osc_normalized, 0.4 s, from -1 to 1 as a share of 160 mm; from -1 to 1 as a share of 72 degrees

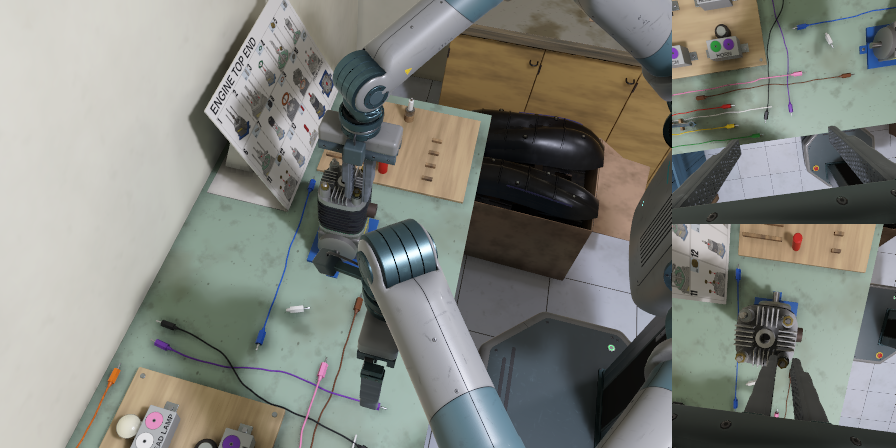R 625 60 1044, 0 0 -100, -100 1 0, 20. L 504 377 1100, 0 0 -100, 1 -100 0, 128. Base. Camera 466 737 1924, 16 -55 -82, -96 -29 0

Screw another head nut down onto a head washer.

[0.008, -0.009, 0.004, 0.002, -0.001, 0.698, 0.69, 0.004, -0.006, 0.000, 0.000, 0.000, 0.000, -0.99, 0.000, 0.000, 0.000]
